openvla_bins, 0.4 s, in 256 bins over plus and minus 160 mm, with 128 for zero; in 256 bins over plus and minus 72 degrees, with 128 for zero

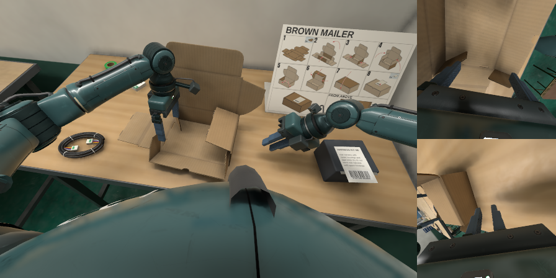R 186 17 581, -56 35 75, 79 50 35, 22. L -125 -45 606, -3 71 70, -23 68 -70, 109. Base. Head 9 54. Camera 554, 0 -59 -81

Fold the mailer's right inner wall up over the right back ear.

107 160 79 131 150 118 51 128 128 128 128 128 128 255 128 128 128 128 128
